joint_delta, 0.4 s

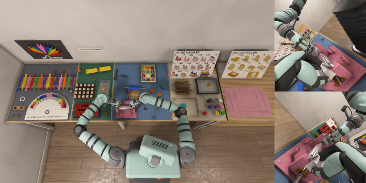R joints 88 22 -67 78 110 -67 -4, 485 127 126, 1 0 -100, 0 100 0, 18, tips 12 23 104, 20 54 105, 6 54 105. L joints 69 79 -64 94 147 -77 -49, 486 274 127, 1 -1 -100, 2 100 -1, 18, tips 12 -23 104, 20 -53 105, 5 -53 106. Torso joints 219. Base. Camera 111 99 1420, 37 0 -93, 0 -100 0

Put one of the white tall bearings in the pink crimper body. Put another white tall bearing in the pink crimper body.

R470487477482473539467485t502520493i498490497m499490496 L462476496486468535464485t502480494i499510497m500509496 B500500500
